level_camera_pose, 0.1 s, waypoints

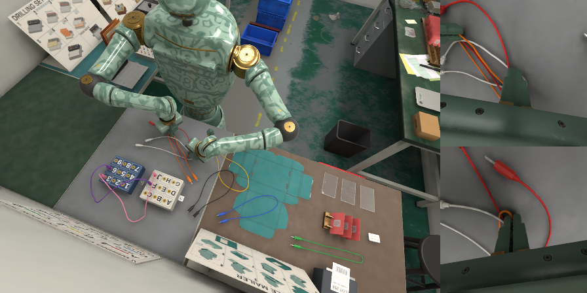R -179 854 495, -1 100 0, 75 0 66, 2. L -83 858 399, -44 85 28, 72 52 -46, 0. Base. Camera 875, 5 89 45, 100 -6 0
R455713374499600500575500566002 L479715350456585528572552454000 B500500500

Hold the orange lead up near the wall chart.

R441704382499600500575500566000 L479715350457586528572552453000
